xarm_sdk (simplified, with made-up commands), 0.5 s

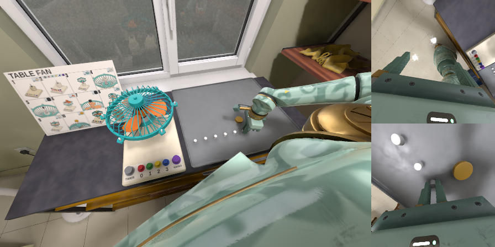R 250 -478 23, 0 0 -100, 75 -66 0, 13. L 305 417 386, 0 -1 -100, 28 -96 0, 110. Base. Head -34 55. Camera 137 -40 556, 48 -32 -82, -55 -83 0
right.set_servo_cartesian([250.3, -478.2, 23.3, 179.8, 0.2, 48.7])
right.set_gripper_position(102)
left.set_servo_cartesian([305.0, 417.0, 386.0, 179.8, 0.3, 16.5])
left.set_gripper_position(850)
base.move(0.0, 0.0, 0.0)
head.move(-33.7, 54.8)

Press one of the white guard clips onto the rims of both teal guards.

right.set_servo_cartesian([278.9, -438.8, 81.0, 179.7, 0.1, 51.5])
right.set_gripper_position(0)
left.set_servo_cartesian([305.2, 417.1, 385.9, 179.8, 0.3, 16.5])
base.move(-0.1, 0.0, 0.0)
